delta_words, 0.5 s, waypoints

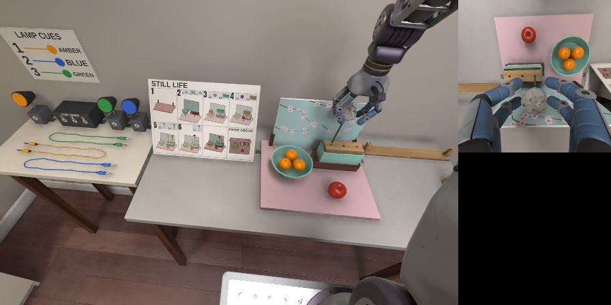R 365 428 500, 1 100 0, -99 1 11, 36, tips 19 -27 146, 18 25 145, -18 29 146, -18 -30 146. Base. Camera 703, 0 77 64, 100 0 0

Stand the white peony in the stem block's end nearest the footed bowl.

R down 10 near 1 close 1t500500500i500499500m500495499r500505499 B500500500
